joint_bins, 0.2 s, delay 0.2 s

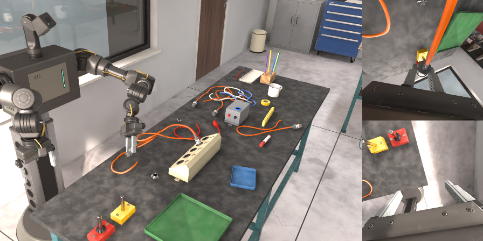R joints 129 36 -132 86 -75 31 132, 564 -386 289, 0 0 -100, 0 -100 0, 110. L joints 74 24 -68 94 -59 -23 43, 641 21 185, 46 -55 -70, 83 -1 55, 28. Torso joints 780. Base. Camera 1504 -895 1091, -47 72 -51, 82 57 4

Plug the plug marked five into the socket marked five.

128 128 128 128 128 128 128 255 130 135 124 141 133 113 109 0 128 128 128 128
